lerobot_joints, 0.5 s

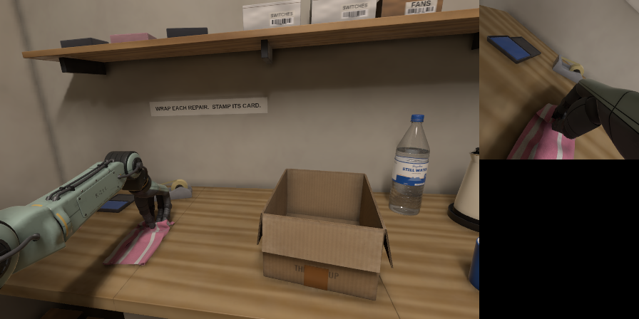R joints -2 3 94 0 -60 -1, 605 44 19, 0 0 -100, 100 5 0, 0, tips 18 46 149, 28 61 150, 5 60 150, -16 59 145. Torso joints 829. Camera -28 -381 417, 94 20 -28, 19 -98 -5
{"j1.pos": -2.5, "j2.pos": 3.2, "j3.pos": 94.4, "j4.pos": 0.4, "j5.pos": -60.5, "j6.pos": -0.5, "grip.pos": 0, "thumb_x.pos": 17.8, "thumb_y.pos": 45.6, "thumb_z.pos": 148.9, "index_x.pos": 28.5, "index_y.pos": 60.6, "index_z.pos": 150.3, "middle_x.pos": 5.3, "middle_y.pos": 60.0, "middle_z.pos": 149.8, "ring_x.pos": -16.4, "ring_y.pos": 58.6, "ring_z.pos": 145.3, "t1.pos": 829.4}

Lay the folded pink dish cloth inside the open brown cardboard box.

{"j1.pos": -2.4, "j2.pos": 2.8, "j3.pos": 97.9, "j4.pos": 0.4, "j5.pos": -63.7, "j6.pos": -0.6, "grip.pos": 0, "thumb_x.pos": 23.8, "thumb_y.pos": 80.8, "thumb_z.pos": 133.1, "index_x.pos": 25.3, "index_y.pos": 38.6, "index_z.pos": 140.5, "middle_x.pos": 6.2, "middle_y.pos": 50.3, "middle_z.pos": 144.9, "ring_x.pos": -16.4, "ring_y.pos": 58.5, "ring_z.pos": 145.3, "t1.pos": 829.3}
